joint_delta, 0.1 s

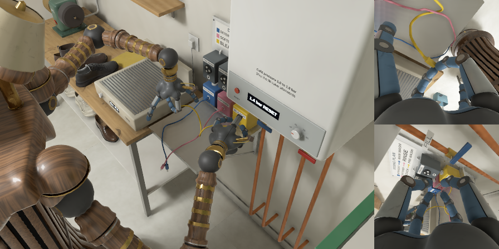R joints 61 44 -75 126 40 -49 -150, 758 -97 1113, 78 58 -24, -37 12 -92, 36, tips 0 -27 179, 27 0 179, 0 28 179, -28 0 179. L joints 49 92 -86 116 -87 93 -23, 608 190 1042, 0 0 -100, 0 -100 0, 0, tips 0 9 163, 123 0 174, 0 -10 163, -123 0 173. Torso joints 307. Base. Camera 144 -917 2115, 31 64 -70, 88 -47 -4

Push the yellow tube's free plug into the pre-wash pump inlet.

R499493504500501496492500t500499500i500501500m500500500r500500500 L487503502509503495661501t500481482i498500501m500529471r502500501 T501
